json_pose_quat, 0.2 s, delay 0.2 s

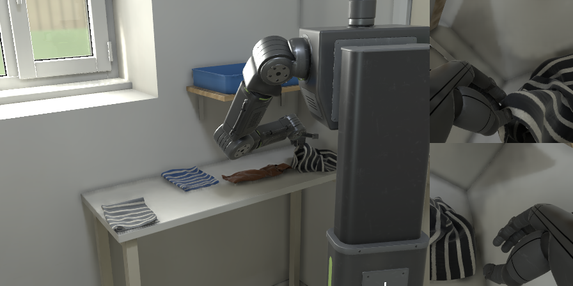R 514 -164 952, 31 -4 -95, 94 -14 31, 24, tips 13 21 105, 18 58 106, 3 58 105, -11 58 102, -23 60 92. L 565 -15 901, 39 -18 -90, -82 37 -43, 0, tips 13 -37 102, 17 -49 105, 3 -48 105, -11 -43 102, -23 -44 92. Base. Camera -1059 481 1420, 95 -10 -29, -11 -99 -3
{"right": {"position": [0.514, -0.164, 0.952], "rotation": [0.115, 0.747, 0.647, 0.105], "gripper": 0.024, "thumb": [0.013, 0.021, 0.105], "index": [0.018, 0.058, 0.106], "middle": [0.003, 0.058, 0.105], "ring": [-0.011, 0.058, 0.102], "little": [-0.023, 0.060, 0.092]}, "left": {"position": [0.565, -0.015, 0.901], "rotation": [0.120, -0.528, 0.819, -0.187], "gripper": 0.000, "thumb": [0.013, -0.037, 0.102], "index": [0.017, -0.049, 0.105], "middle": [0.003, -0.048, 0.105], "ring": [-0.011, -0.043, 0.102], "little": [-0.023, -0.044, 0.092]}, "base": [0.000, 0.000, 0.000]}

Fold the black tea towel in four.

{"right": {"thumb": [0.012, 0.021, 0.105]}, "left": {"position": [0.565, -0.016, 0.901], "thumb": [0.015, -0.050, 0.096], "index": [0.017, -0.038, 0.101], "middle": [0.004, -0.043, 0.103]}}
